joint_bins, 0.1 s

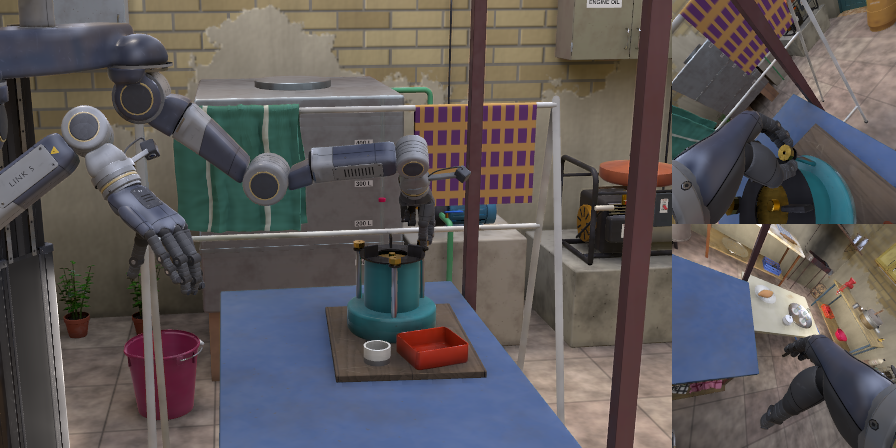R joints 54 56 -66 120 40 -98 41, 463 -204 331, 0 0 -100, 100 0 0, 96, tips 15 -12 123, 21 106 124, 4 106 125, -13 107 122, -28 104 102. L joints 29 59 -8 37 -30 -90 81, 552 565 204, 0 1 -100, 29 -96 0, 24, tips 17 -28 124, 25 -63 126, 7 -70 126, -9 -40 61, -21 -40 55. Torso joints 715. Base. Camera 1268 -1162 735, -46 85 -26, 88 48 -1

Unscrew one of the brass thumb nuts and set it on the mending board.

128 128 128 128 128 128 128 255 128 128 128 128 128 128 128 128 128 128 128 128 128 128 128 139 115 119 152 144 140 91 85 127 128 128 127 127 128 128 130 127 128 128 128 128 128 130 128 128 128 128
